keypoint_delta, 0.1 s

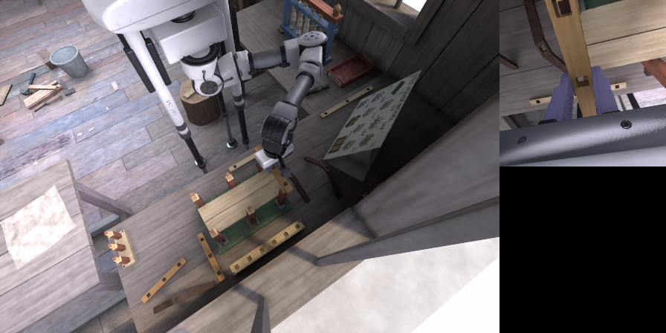R 36 709 335, -1 100 0, -85 0 -53, 23. Base. Camera 956, -6 90 43, 100 6 0

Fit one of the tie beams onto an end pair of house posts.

R499504500482500488520501512
